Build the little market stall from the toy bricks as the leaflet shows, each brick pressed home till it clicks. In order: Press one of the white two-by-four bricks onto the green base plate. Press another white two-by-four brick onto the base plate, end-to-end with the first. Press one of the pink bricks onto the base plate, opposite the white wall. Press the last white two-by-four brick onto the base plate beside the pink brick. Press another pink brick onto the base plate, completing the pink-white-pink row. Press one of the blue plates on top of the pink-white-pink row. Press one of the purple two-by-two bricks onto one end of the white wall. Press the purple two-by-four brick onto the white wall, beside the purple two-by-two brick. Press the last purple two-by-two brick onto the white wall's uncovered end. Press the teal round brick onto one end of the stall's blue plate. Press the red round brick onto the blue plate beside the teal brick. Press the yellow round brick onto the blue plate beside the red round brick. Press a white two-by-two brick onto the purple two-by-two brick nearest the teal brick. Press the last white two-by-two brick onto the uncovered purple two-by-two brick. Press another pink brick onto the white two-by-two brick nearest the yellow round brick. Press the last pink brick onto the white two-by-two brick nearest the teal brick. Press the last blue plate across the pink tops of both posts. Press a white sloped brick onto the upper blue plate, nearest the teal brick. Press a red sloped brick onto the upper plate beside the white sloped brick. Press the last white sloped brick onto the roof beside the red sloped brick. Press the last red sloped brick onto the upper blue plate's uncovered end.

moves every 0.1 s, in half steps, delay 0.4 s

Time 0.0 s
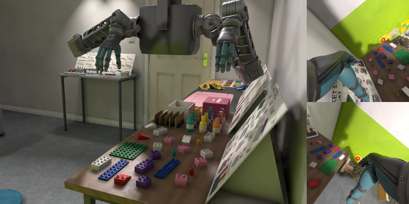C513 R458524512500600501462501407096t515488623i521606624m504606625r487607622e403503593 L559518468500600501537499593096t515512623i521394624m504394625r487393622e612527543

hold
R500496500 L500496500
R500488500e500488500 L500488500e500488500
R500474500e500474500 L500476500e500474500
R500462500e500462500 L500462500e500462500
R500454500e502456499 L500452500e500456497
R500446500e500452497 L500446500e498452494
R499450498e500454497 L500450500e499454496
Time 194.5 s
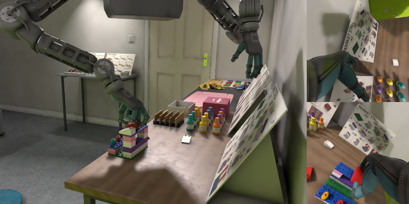C513 R483572466501600500590499457027t516519608i517575608m506545563r490543556e380482481 L587520501484588544470453583096t515512623i521394624m504394625r487393622e610481587

hold
R496502495498500504500
R495506494497502505500t501519493i503483494
R495508494498502504500t501521491i503481492
R499508498
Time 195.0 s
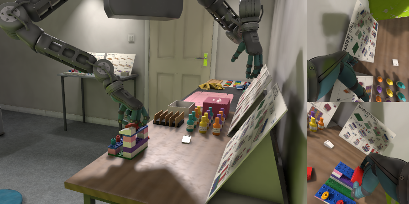C513 R483572465501600500590499457027t516519608i516575608m506545563r490543556e380482480 L587520501484588544470453583096t515512623i521394624m504394625r487393622e610481587

R499506498
R500504500t501519492i503483494
Rt500517493i502484495
R500502500t500516493i502485495
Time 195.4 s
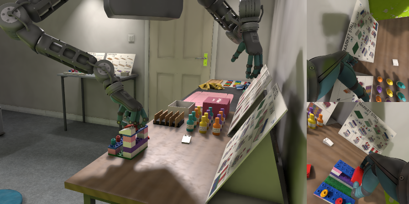C513 R482573464498600499590501456027t516519608i516575608m506545563r490543556e380482481 L587520501484588544470453583096t515512623i521394624m504394625r487393622e610481587

Rt500515494i502486496
Rt500514494i502487496
hold
Ri502488496
Rt500513494
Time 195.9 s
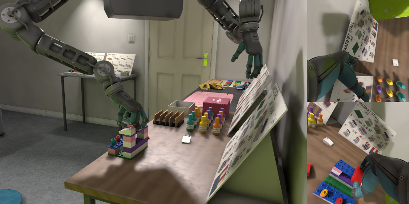C513 R482574464498600499590501456027t516519608i516575608m506545563r490543556e381482481 L587520501484588544470453583096t515512623i521394624m504394625r487393622e610481587

R500508500502500506500
R500514503505500509500
R498520504505500509500
R498522504503500508500
R495522507
Rt501516494i502485494
R494516505503500500500t501521492i503481492
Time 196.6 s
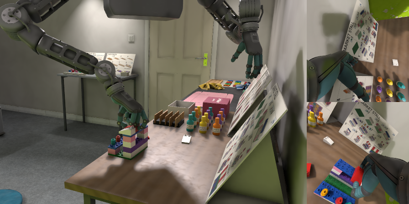C513 R482574464495600500590504456027t516519608i517576608m506545563r490543556e382483480 L587520501484588544470453583096t515512623i521394624m504394625r487393622e610481587

R495510504502500499500
R497508502t501522491i503481492
hold
hold
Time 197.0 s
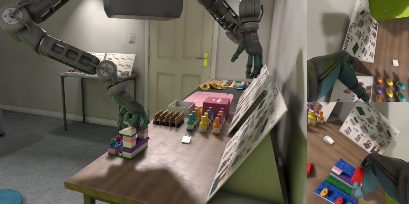C513 R482574464494600500590505456027t517518608i516575608m506545562r490543556e382483479 L587520501484588544470453583096t515512623i521394624m504394625r487393622e610481587

R498506501t501512497i502490497
R499504498t500500499i500499500
R499498498t499498500i500502500
R500490500t499495502i499504501
R507472505500494500500t497493507i499507506m500499503r500499502
R517460512499484498500t499495504i499506506m500499507r500498506
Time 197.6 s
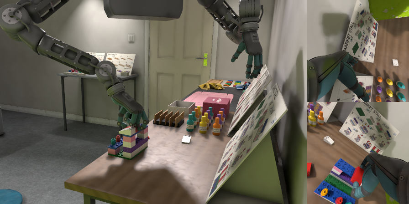C513 R482574464495600500590505456027t517518608i516575608m506545562r490543556e382483479 L587520501484588544470453583096t515512623i521394624m504394625r487393622e610481587

R536466520500466497500m500498507r500497507
R552480530499452496500m500499507r500498506
R564490536499442493500m500500505r500500504e547498443
R568498541501438494500i500499499r500500503e561496432
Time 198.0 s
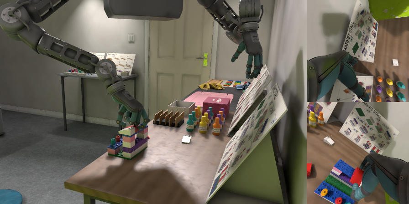C513 R482572464494600500590505458034t515513611i516579610m506545563r490543556e382482479 L587520501484588544470453583096t515512623i521394624m504394625r487393622e610481587

R569500540501436494500
R571500541503436495500m500500501
R569500542503436495500
R569500540503436495500
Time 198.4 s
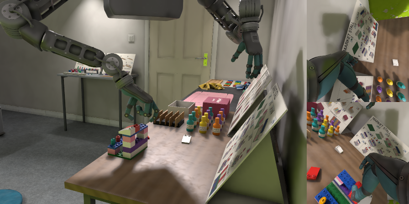C513 R490567469497600498598502482037t515511613i515583614m506543572r490540563e387481471 L587520501484588544470453583096t515512623i521394624m504394625r487393622e610481587

R569500540503436495500
R568500538505436496500
R568500538505436496500
R569502540506436498500
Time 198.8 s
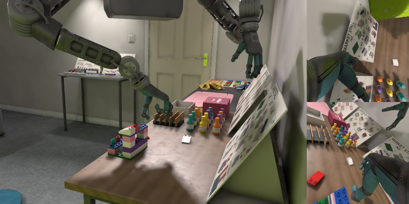C513 R506567479503600499595498532037t515511613i515582613m506543574r490540566e404479456 L587520501484588544470453583096t515512623i521394624m504394625r487393622e610481587

R572506543508436497500
R571514541508440497500
R552546530506454498500
R531578516503472500500
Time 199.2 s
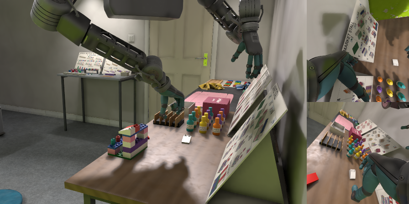C513 R521567486505600504571494570037t515511613i515582613m506543574r490540566e428475446 L587520501484588544470453583096t515512623i521394624m504394625r487393622e610481587

R511586507500488500500
R504570502499496498500
R499550498
R499532498
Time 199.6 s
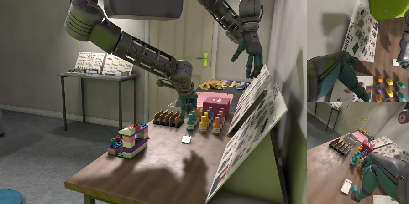C513 R534571494504599511537488592037t515511613i515582613m506543574r490540566e450483453 L588520501484588544470453583096t515512623i521394624m504394625r487393622e610481587

R500518497
R502510499
hold
R500502500
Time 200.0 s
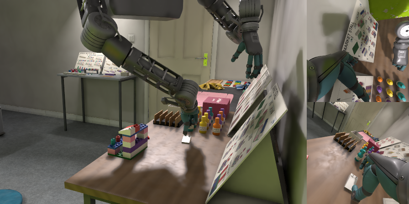C513 R535586495504599512531488594037t515511613i515582613m506543574r490540566e457491462 L587520501484588544470453583096t515512623i521394624m504394625r487393622e610481587

hold
hold
hold
R502514499
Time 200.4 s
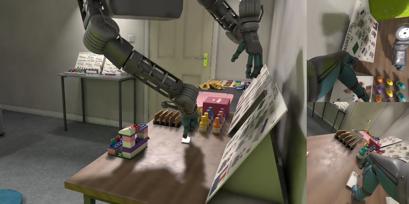C513 R536589495504599511531488594037t515511613i515582613m506543574r490540566e458492464 L587520501484588544470453583096t515512623i521394624m504394625r487393622e610481587

R502526499e518506516
R501532502e522510521
R501530502
R500524500
R500514500
R500510500
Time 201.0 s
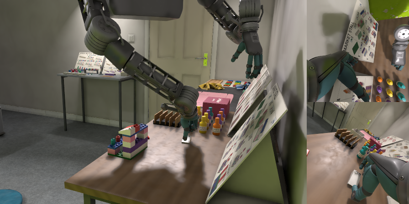C513 R536592495504599511531488594037t515511613i515582613m506543574r490540566e459493466 L587520501484588544470453583096t515512623i521394624m504394625r487393622e610481587

hold
hold
Rt500504496i501494495
R498506501t499504499i500498500
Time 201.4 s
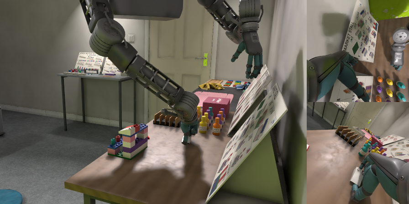C513 R536596495504599511531488594036t516512612i515582613m506543574r490540566e462494469 L587520501484588544470453583096t515512623i521394624m504394625r487393622e610481587

Rt500509499i501492499m500500498r500501499
Rt501515497i502486496m500500497r500500497
Rt501520494i503479491m500500497
R498498501i503482492m500500497r500500497
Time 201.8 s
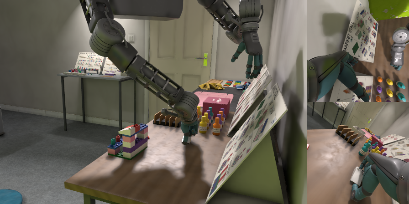C513 R536596495504599510532489594035t516513611i515582613m506543574r490540566e462494469 L587520501484588544470453583096t515512623i521394624m504394625r487393622e610481587

R498492501i503483494m500500497r500500497
R500482500t502519495m500500497
R500460500m500500497r500500497
R500438500t503521490i503482490m500500497
